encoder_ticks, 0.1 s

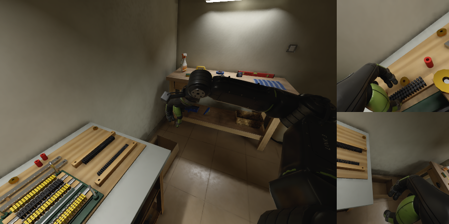R joints 108 69 -91 119 75 -77 51, 467 -284 262, -1 0 -100, 100 0 -1, 30, tips 15 24 124, 24 69 125, 6 69 125, -10 40 66, -21 39 59. L joints 96 85 -113 93 56 -50 62, 461 562 74, 0 -1 -100, -80 -60 0, 32, tips 15 -23 124, 24 -70 126, 7 -70 125, -10 -41 66, -22 -39 60. Torso joints 450. Base. Camera 99 -44 590, 73 -42 -54, -50 -87 0
3275,2835,1016,3398,2902,1168,2630,30,15,24,124,24,69,125,6,69,125,-10,40,66,-21,39,59,3146,3015,757,3110,2687,1480,2754,32,15,-23,124,24,-70,126,7,-70,125,-10,-41,66,-22,-39,60,450,0,0,2048

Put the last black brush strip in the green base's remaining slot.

3275,2835,1016,3397,2902,1168,2630,30,15,25,124,24,69,125,6,69,125,-10,40,66,-21,39,59,3145,3014,757,3112,2685,1479,2758,32,15,-23,124,24,-70,126,7,-70,125,-10,-40,66,-21,-39,60,450,0,0,2048
